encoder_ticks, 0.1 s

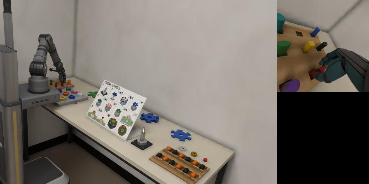R joints -49 42 -11 103 37 -1 -23, 458 324 861, 0 0 -100, 87 50 -1, 24, tips 13 22 104, 18 57 105, 4 60 105. Torso joints 589. Base. Camera -736 -1536 1597, 74 59 -33, 65 -75 13
1488,2529,1919,3218,2465,2041,1783,24,13,22,104,18,57,105,4,60,105,589,0,0,2048

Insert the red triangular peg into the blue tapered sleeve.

1491,2529,1922,3219,2464,2039,1782,25,12,20,104,18,59,105,4,59,104,589,0,0,2048
